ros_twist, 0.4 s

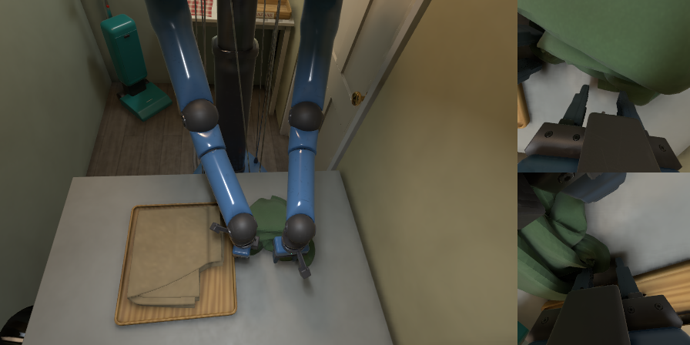R 581 -13 16, -8 9 -99, 96 -26 -10, 40. L 626 109 43, 0 0 -100, -1 100 0, 50. Base. Camera 898 -102 937, -55 15 -82, 12 99 10

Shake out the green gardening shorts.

right_twist: {linear: {x: -0.001, y: -0.001, z: 0.002}, angular: {x: 0.00, y: -0.02, z: 0.00}}
right_gripper: {position: 0.034}
left_twist: {linear: {x: 0.000, y: 0.000, z: 0.000}, angular: {x: 0.00, y: 0.00, z: 0.00}}
left_gripper: {position: 0.050}
cmd_vel: {linear: {x: 0.000, y: 0.000}, angular: {z: 0.000}}
